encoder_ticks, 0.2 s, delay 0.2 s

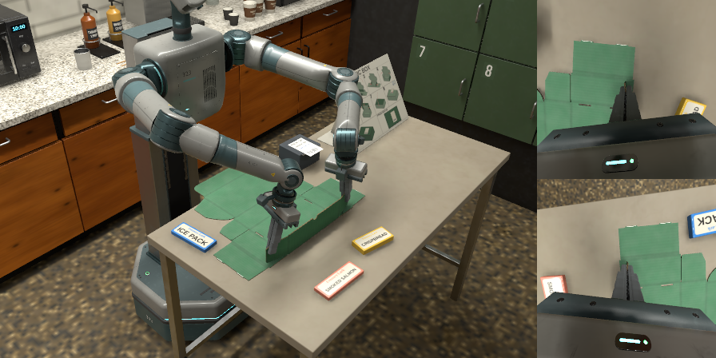R joints 101 24 -124 82 101 -74 -22, 676 -222 54, -6 -20 -98, -96 27 0, 2. L joints 82 20 -90 76 79 -97 -20, 685 142 53, -4 20 -98, 97 22 0, 2. Torso joints 718. Base. Camera 1485 -1127 1155, -55 61 -57, 74 68 1
3199,2319,640,2976,3197,1203,1800,2,2983,2273,1027,2918,2946,944,1818,2,718,0,0,2048

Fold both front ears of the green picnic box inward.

3206,2315,626,2981,3293,1209,2185,1,2955,2270,1076,2919,2999,910,2236,0,719,0,0,2048
